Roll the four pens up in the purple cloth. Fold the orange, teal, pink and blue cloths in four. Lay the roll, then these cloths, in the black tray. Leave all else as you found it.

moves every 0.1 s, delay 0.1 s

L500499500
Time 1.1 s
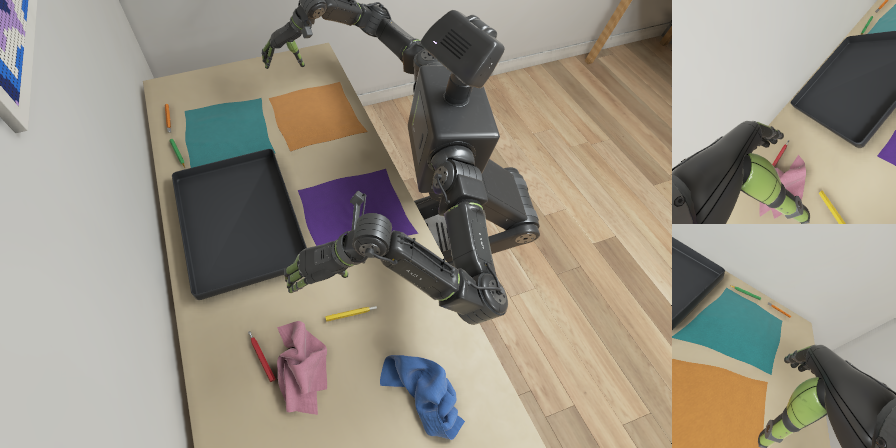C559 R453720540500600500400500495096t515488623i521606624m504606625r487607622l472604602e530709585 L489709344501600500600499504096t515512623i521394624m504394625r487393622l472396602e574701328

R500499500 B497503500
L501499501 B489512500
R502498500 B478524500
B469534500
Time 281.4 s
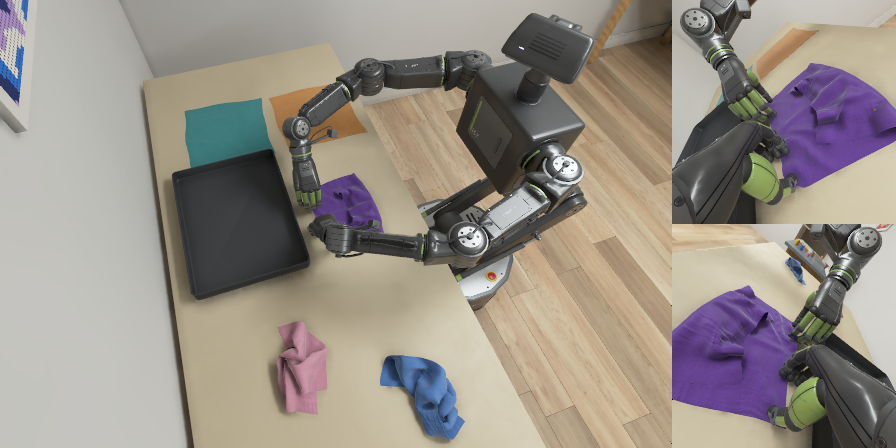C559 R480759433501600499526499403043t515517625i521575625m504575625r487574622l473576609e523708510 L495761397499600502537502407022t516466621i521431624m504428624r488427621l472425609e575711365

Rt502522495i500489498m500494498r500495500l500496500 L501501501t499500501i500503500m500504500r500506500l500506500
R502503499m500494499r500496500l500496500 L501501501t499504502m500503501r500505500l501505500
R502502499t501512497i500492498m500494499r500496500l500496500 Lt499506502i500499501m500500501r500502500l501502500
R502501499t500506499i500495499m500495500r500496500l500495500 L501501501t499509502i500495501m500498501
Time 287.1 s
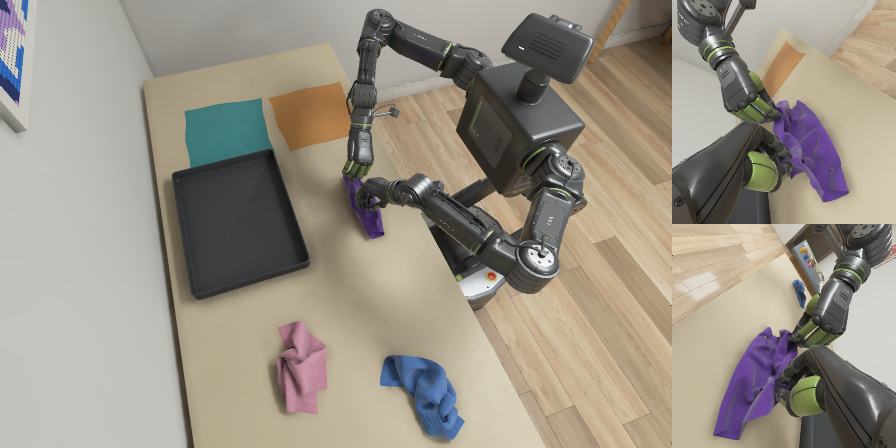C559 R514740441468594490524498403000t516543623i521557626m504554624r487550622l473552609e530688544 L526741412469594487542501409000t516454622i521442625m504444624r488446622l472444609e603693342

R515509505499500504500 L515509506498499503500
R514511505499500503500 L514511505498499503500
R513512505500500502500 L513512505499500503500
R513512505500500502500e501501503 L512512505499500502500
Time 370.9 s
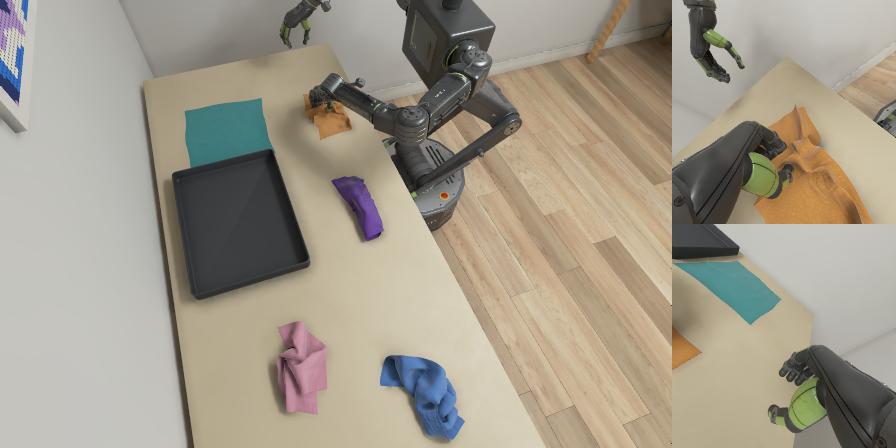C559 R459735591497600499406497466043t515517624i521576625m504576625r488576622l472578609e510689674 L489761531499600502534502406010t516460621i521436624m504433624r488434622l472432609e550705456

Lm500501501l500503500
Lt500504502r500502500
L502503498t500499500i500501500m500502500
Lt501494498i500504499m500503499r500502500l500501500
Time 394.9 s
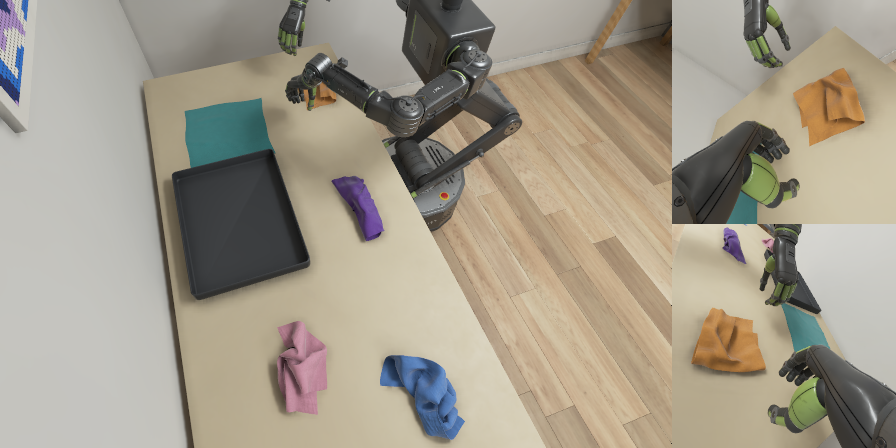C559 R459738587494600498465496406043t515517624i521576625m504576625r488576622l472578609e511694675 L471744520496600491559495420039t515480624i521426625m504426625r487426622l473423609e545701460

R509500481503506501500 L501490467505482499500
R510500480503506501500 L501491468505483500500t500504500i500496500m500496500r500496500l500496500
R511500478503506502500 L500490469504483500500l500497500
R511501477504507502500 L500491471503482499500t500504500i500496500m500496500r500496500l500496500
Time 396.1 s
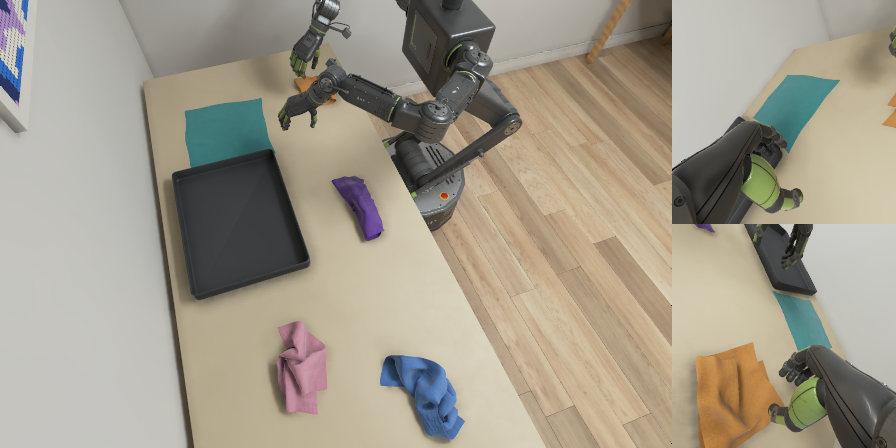C559 R471742559489598516435506424042t515519624i521575625m504576625r488576622l472577609e496682648 L469734487499600501599501489065t515493624i521414625m504413625r487413622l472411609e561694448

R511506479503508502500t500499500m500499500 L499497491499486501500i500498500l501500500
R510507479503507502500e494493465 L500497494500490500500
R508507482502505501500 L500497498500494500500l500500501
R506507486 L500498500l499498500
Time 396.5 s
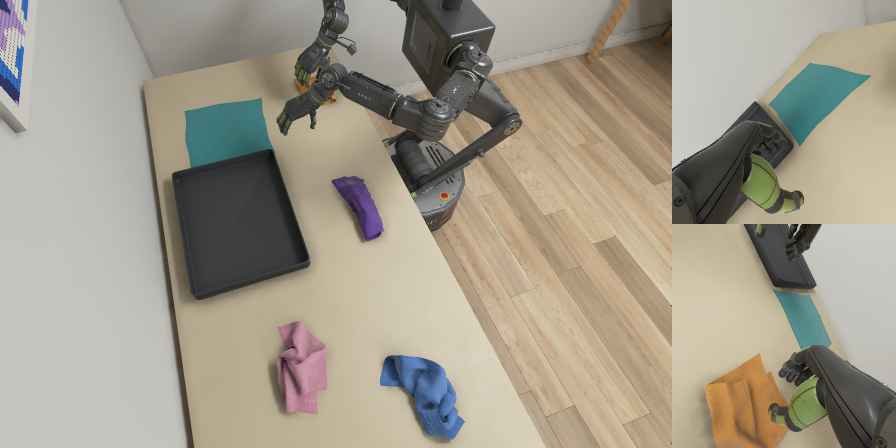C559 R475745549489597522427507432040t515519624i521574625m504575625r488575622l472577609e492679633 L469733483498600500600502508069t515495624i521411625m504410625r487410622l473410609e562692448

R505508491500501500500
R504508494
R503509495 L501499501
R502509496
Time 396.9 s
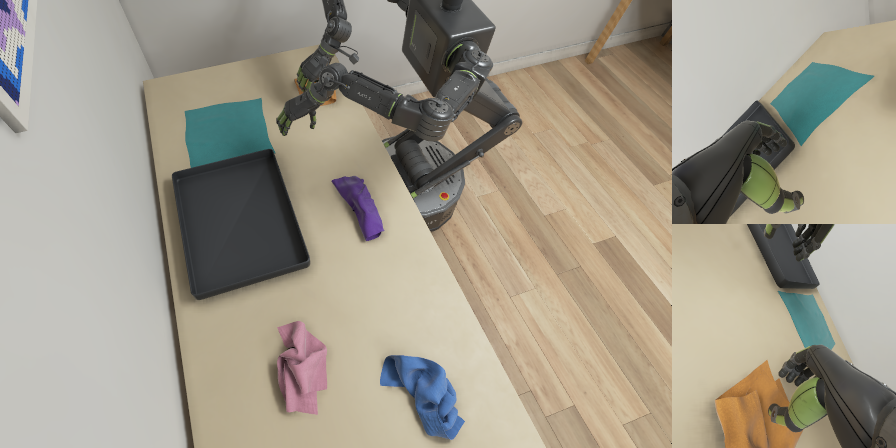C559 R477749545489597523426507433041t515519624i521574625m504575625r488575622l472577609e490680625 L469733483498600500600502509070t515495624i521411625m504410625r487410622l472408608e561692449

R502507498
R502505500
hold
R500500501
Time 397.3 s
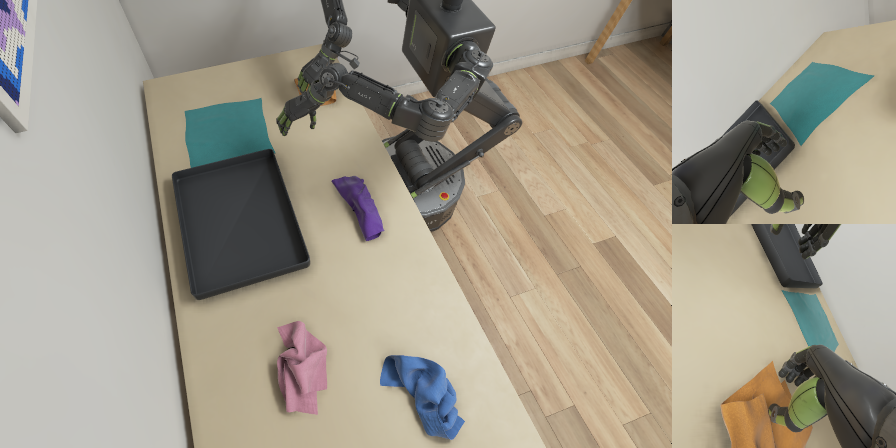C559 R477752544489597522426507433041t515519624i521574625m504575625r488575622l472577609e490682624 L469733483498600500600502508070t515495624i521411625m504410625r487410622l472408608e562692448

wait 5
L501499502
L501499503
hold
hold
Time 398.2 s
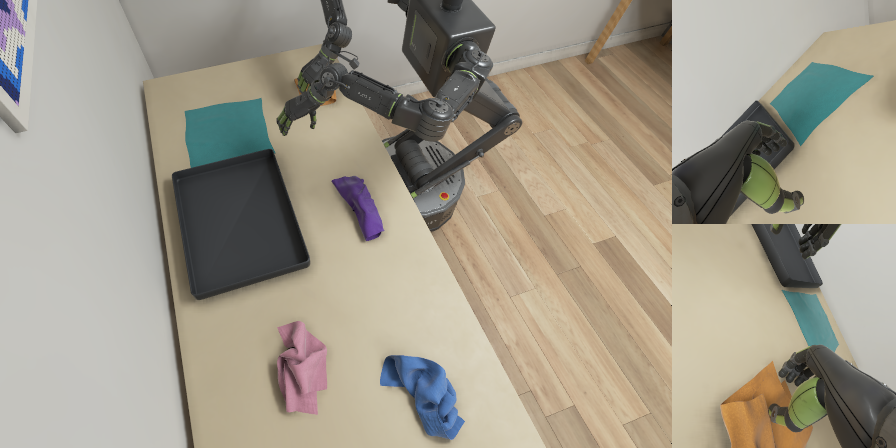C559 R477752544489597522426507433041t515519624i521574625m504575625r488575622l472577609e490682624 L469733483498600500600502508070t515495624i521411625m504410625r487410622l472408608e561692449

hold
R500501501499501501500
R500504500498501502500
R501509500497502503500
R500511499497503504500t500501500m500499500r500499500l500499500
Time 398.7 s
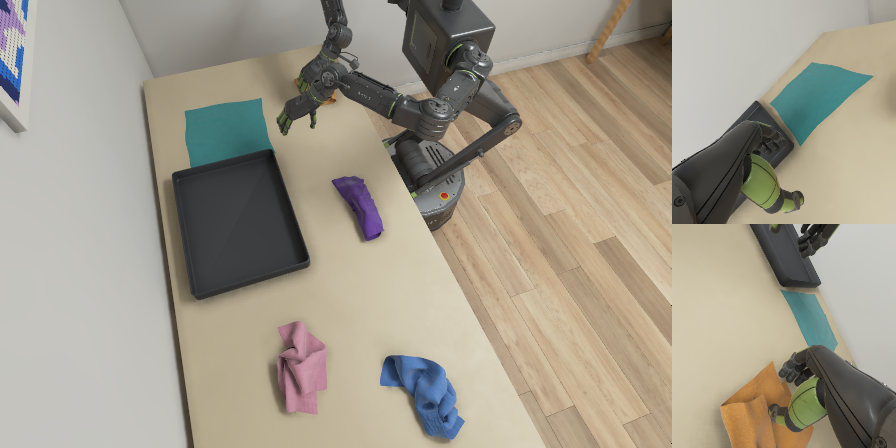C559 R477753544488597521425505434041t515519624i521574625m504575625r488575622l472577609e489683624 L469733483498600500600502508070t515495624i521411625m504410625r487410622l472408608e561692449

R500510499498502503500
R501509500498501501500
R501507501e500502497
R501505501500500500500e500500497
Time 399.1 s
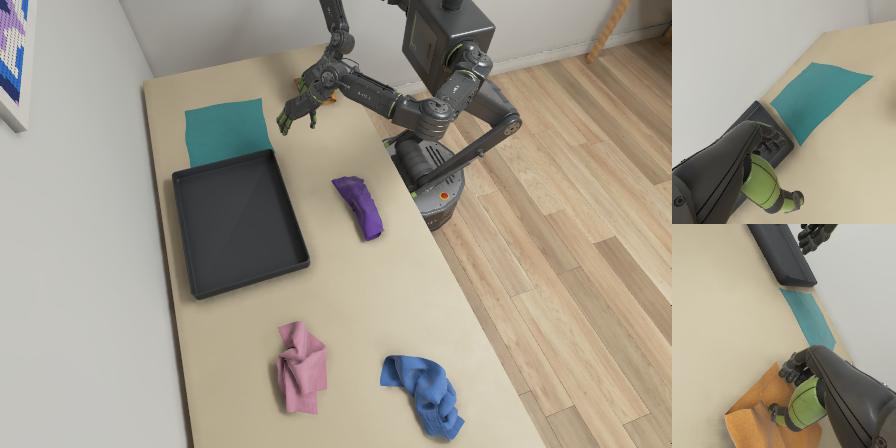C559 R477758543485597518423500436039t515520624i521574625m504574625r488575622l472577609e488686623 L469733483498600500600502508070t515495624i521411625m504410625r487410622l472408608e561692449

R501503500501500500500
hold
R500502501
Rt502500500
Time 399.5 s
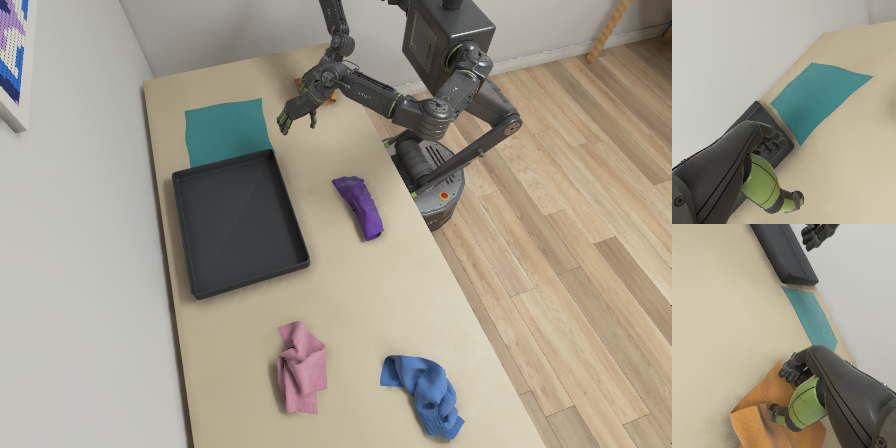C559 R477759543485597519423500436040t514519624i521574625m504574625r488575622l472577609e488686622 L469733483498600500600502508070t515495624i521411625m504410625r487410622l472408608e561692449

hold
Rt502500501
hold
Rt502501501
Rt502499500i500502500m500502500r500502500l500502500
R502502502500503500500
R503502502500505500500t503497500i500503500m500504500r500503500l500503500
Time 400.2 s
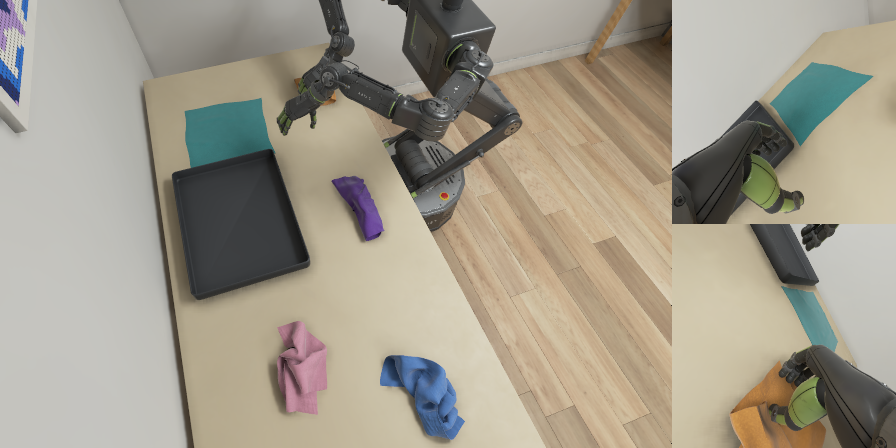C559 R476759543485597519423501436041t514519625i521575625m504575625r488575622l472578609e488686622 L469733483498600500600502508070t515495624i521411625m504410625r487410622l472408608e561692449

R504502501499506500500t503496500
R504502501499506501500t503494500i500503500m500503500r500503500l500503500
R504502501500505501500t503493500i500503500
R504502501500505500500t504492500i500504500m500503499r500504500l500503500
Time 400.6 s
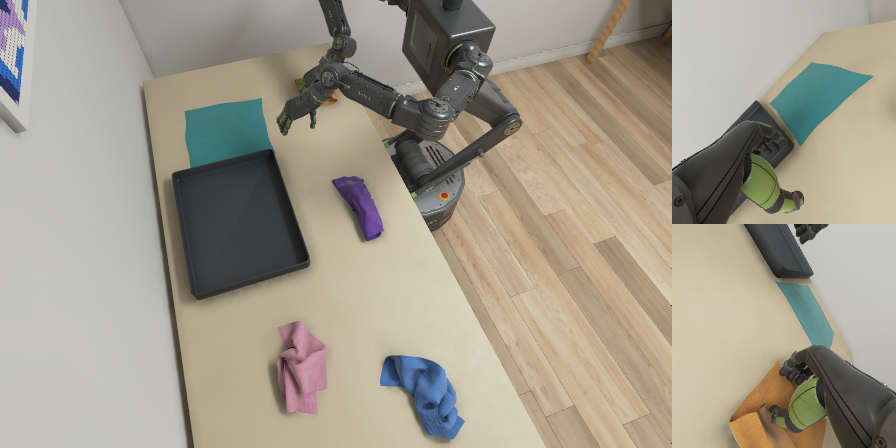C559 R477759543486597520418500443046t514517624i521578625m504578626r488578622l472581609e488686620 L469733483498600500600502508070t515495624i521411625m504410625r487410622l472408608e561692449

R504502501500505500500t504493501m500502500
R504502502500505500500t504492500i500504500m500504500r500504500l500503500
R504502502500504500500t504493500i500504500r500502500
R504502502500504501500t504492500i500505500m500504500r500503500l500503500
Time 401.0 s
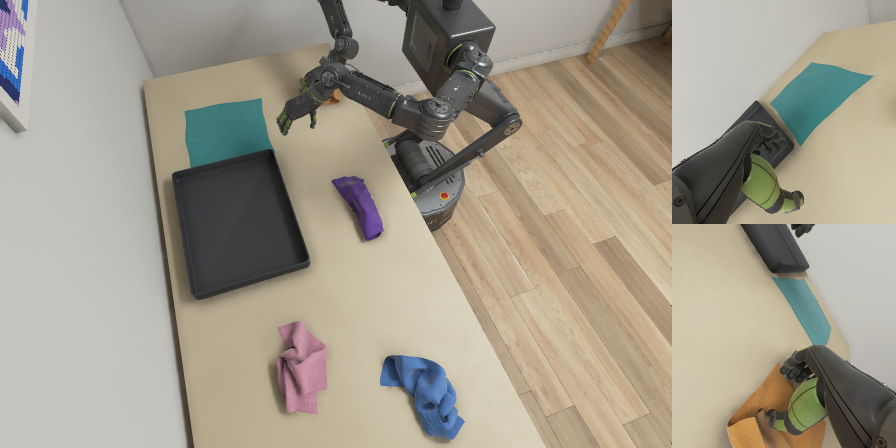C559 R479759543488597521414500450057t515510624i521582625m504582625r487583622l472584609e488686617 L469733483498600500600502508070t515495624i521411625m504410625r487410622l472408608e561692449

R504502501499504501500i500505500l500503500
R504502501499504500500t503492500i500507500m500503500r500504500l501502500
R504502501500503500500i500502500l501501500
R504502502500503501500t503494500i500502500m500504500r500504500l500503499
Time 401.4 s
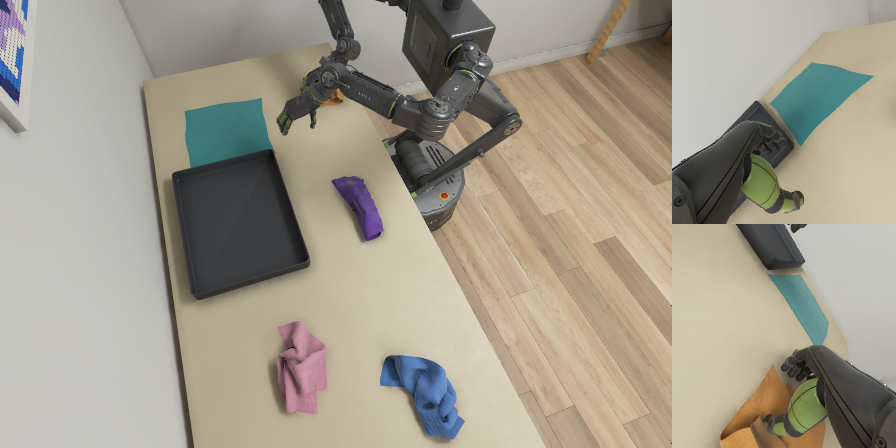C559 R480759543489597521411500454067t515504624i521588625m504585625r487586622l473587609e488687616 L469733483498600500600502508070t515495624i521411625m504410625r487410622l472408608e561692449

R504502502500504501500m500503500
R504502501500503501500t503496500i500502500m500504500r500504500l499504499
R504502501500503501500
R504502501499503501500t503497500i500504500m500504500r500504500l500503499
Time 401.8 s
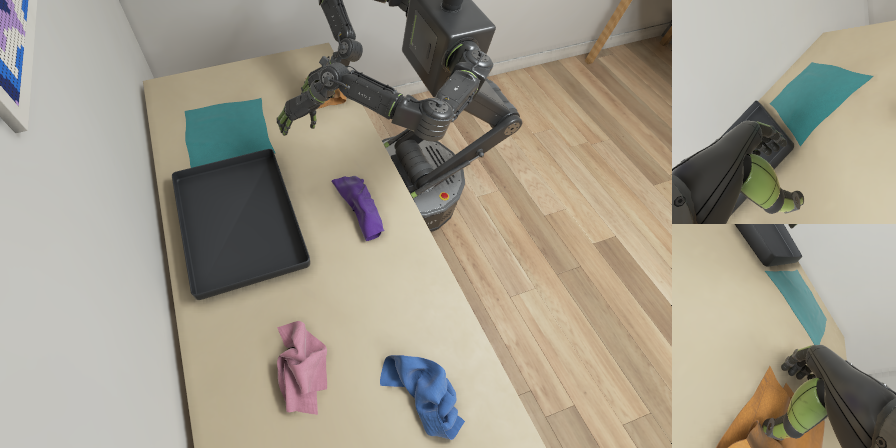C559 R481759543489597522409499458075t515500624i521589625m504589625r487590622l472591608e488687614 L469733483498600500600502508070t515495624i521411625m504410625r487410622l472408608e561692449

R504502501499502500500t504498501i500503500r500502500
R503502502500502500500
R502502502500502501500t504500501
Rt504501500l500499500
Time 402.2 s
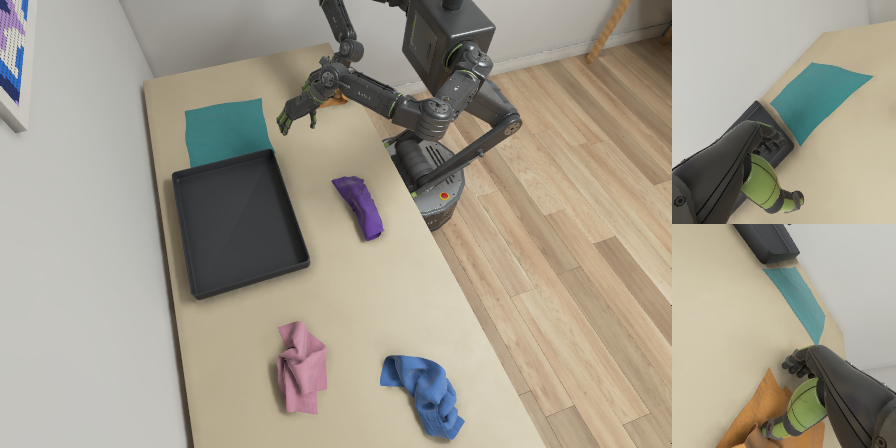C559 R482759543490597522408499461080t515498624i521592625m504592625r487592622l472593607e488687613 L469733483498600500600502508070t515495624i521411625m504410625r487410622l472408608e561692449

R502502501t504502500
Rt504503500l500499501
hold
Rt504504501
Rt504504501l500501500
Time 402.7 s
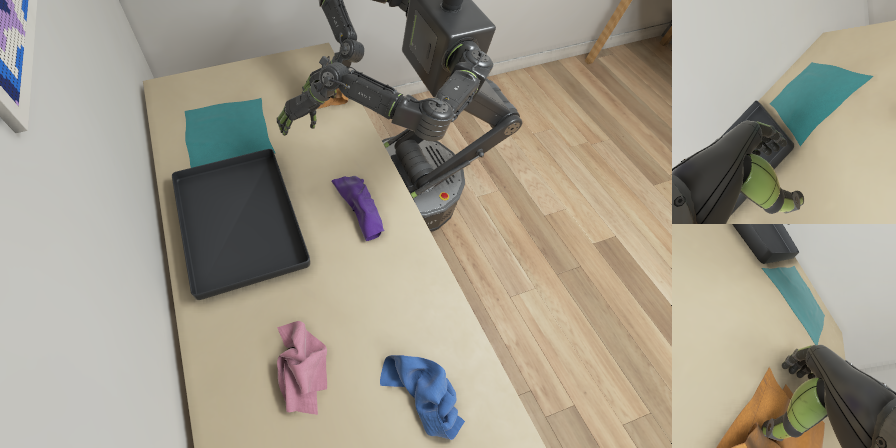C559 R482759543490597522408499462079t515498624i521592625m504592625r487592622l472593608e488687613 L469733483498600500600502508070t515495624i521411625m504410625r487410622l472408608e561692449

Rt504505501
hold
R500501501t504505500
R500499501t502503500i500499500r500498500l500499500
R499497500t501506501i500496501m500498500r500494500l500496501
R499495500t500506500i500494500m500495500r500496500l500496501
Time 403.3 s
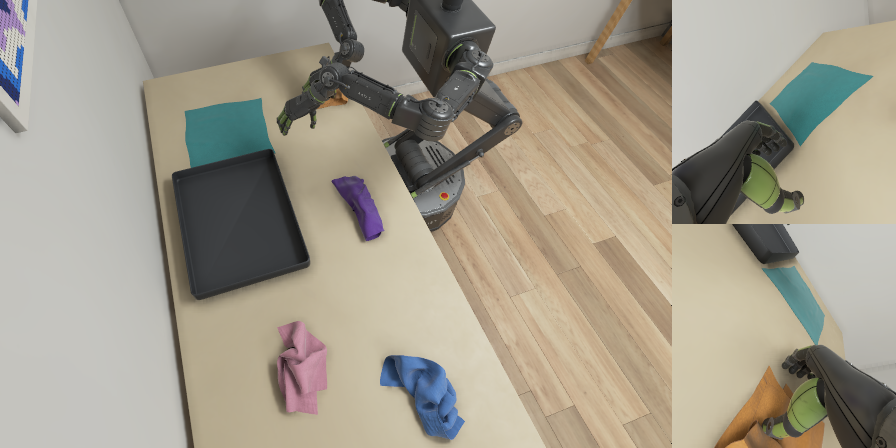C559 R482759543490597522408499462076t516501624i521592625m504592625r487592622l473591609e488687613 L469733483498600500600502508070t515495624i521411625m504410625r487410622l472408608e561692449

R501493501499502500500r500495500
R504493502499505499500t499509500i500492500m500490500r500492500l499496499e502494497
R507494501499508498500t499502500i500499500m500496500r500494500l499499499
R509496501499511497500t500505500i500497500m500499500r500495500l499498499
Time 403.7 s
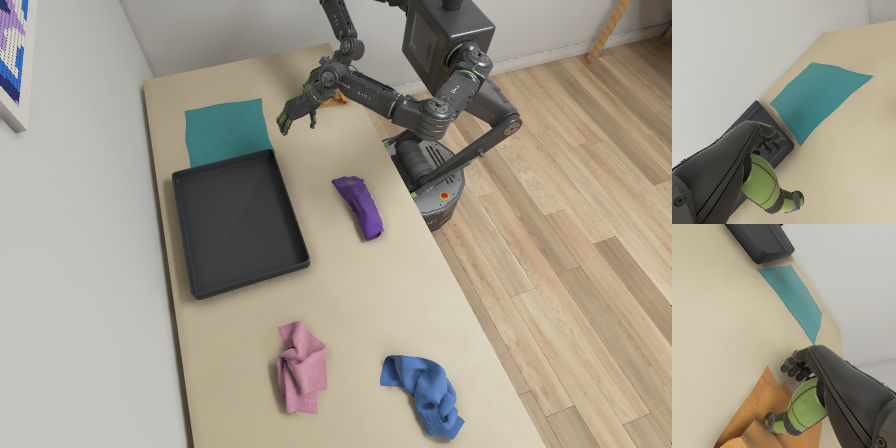C559 R483757543492597521406500467060t515509624i521584626m504584625r487583622l473583610e489685613 L469733483498600500600502508070t515495624i521411625m504410625r487410622l472408608e561692449

R509497501499513498500t500503500i500496500m500496500r500496500
R508498501499514499500t500511500i500488500m500488500r500489500l500491500
R507499500499515501500t500511500i500488500r500495500l500490500
R506500500499515502500t500511500i500490500m500489500r500495500l500490500
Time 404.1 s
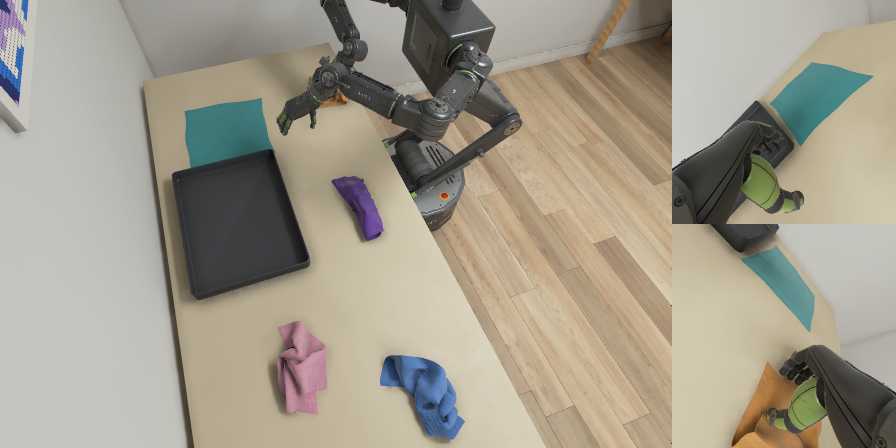C559 R487756543499598520401501486046t515516625i521576626m504577625r487575622l473578610e489685609 L469733483498600500600502508070t515495624i521411625m504410625r487410622l472408608e561692449

R506500500499515502500t500503500m500495500r500495500l500497500
R505500500499514502500t500503500i500496500m500495500l500497500
R504500500500514503500t500504500r500495500
R504501501500515503500t500504499i500497499m500499499r500493500l500493500
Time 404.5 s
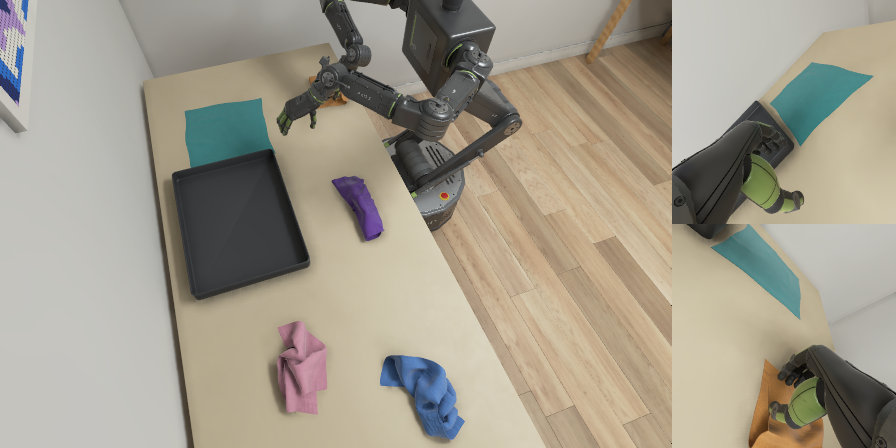C559 R489757543499598519401497511029t515523625i521568626m504568625r487569622l473571610e490687601 L469733483498600500600502508070t515495624i521411625m504410625r487410622l472408608e561692449

R505502500499515503500t500510498i500494499m500497499r500493500l500493500e504500485
R504502500500513504500t500503500i500498500m500499500e506494484
R502503501500507503500t500508498i500496499m500497500e506493487
R502504501500502502500t500497501i500502501m500501501r500503500l500503500
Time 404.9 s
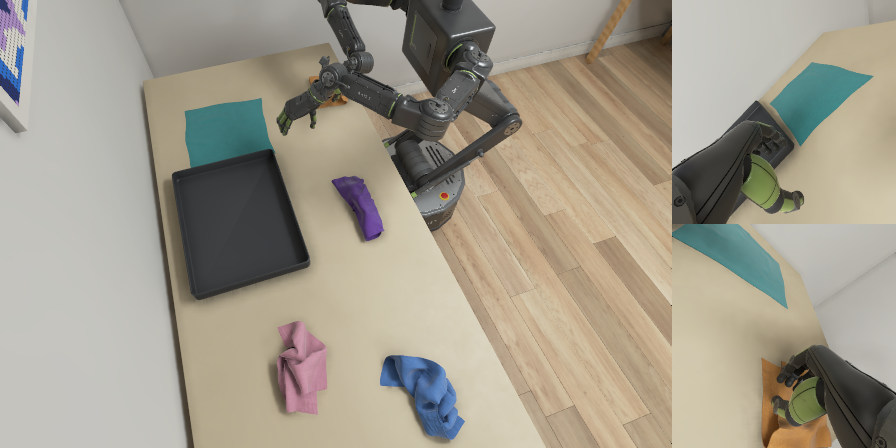C559 R490758542498598519404493528020t515530624i521564625m504566625r487562622l473564610e492687595 L469733483498600500600502508070t515495624i521411625m504410625r487410622l472408608e561692449

R501504501m500500501r500505500l500505500
R500505501m500501500r500504500
R500504501i500501500
R501504502
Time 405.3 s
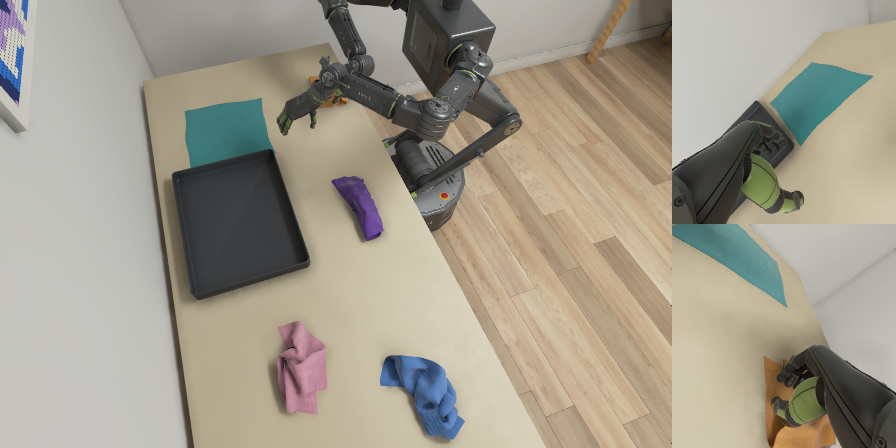C559 R490759542497598519405492529022t515529624i521565626m504566625r487566622l473569610e492686594 L469733483498600500600502508070t515495624i521411625m504410625r487410622l472408608e561692449

hold
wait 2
R501503502501500502500t501497501
R501502501502499504500t501495501i500502500m500501500r500502500l500501500
R500502501501496503500
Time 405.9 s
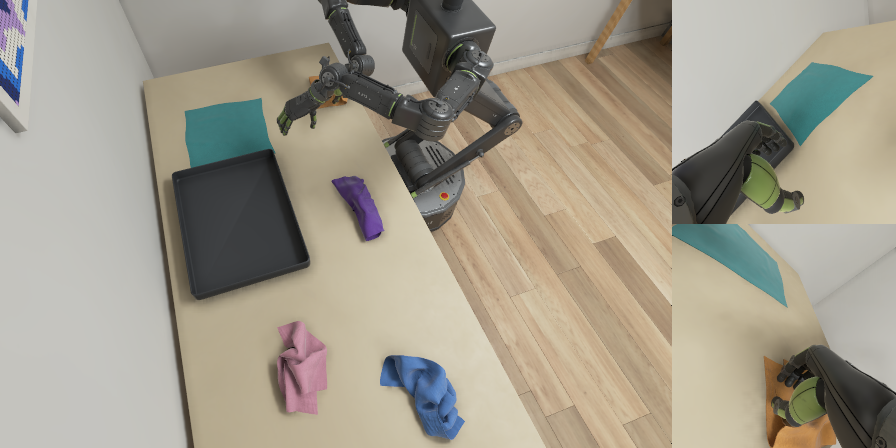C559 R490759542496598519405491529022t515529624i521566625m504566625r487566622l473569610e492686593 L469733483498600500600502508070t515495624i521411625m504410625r487410622l472408608e561692449

R500503501500492501500t501493501i500503500m500502500r500503500l500502500e500496502
R500503501500490499500
R500503501500490499500t502492501i500502500m500503500r500502500l500503500
R499503501500491499500t502491501
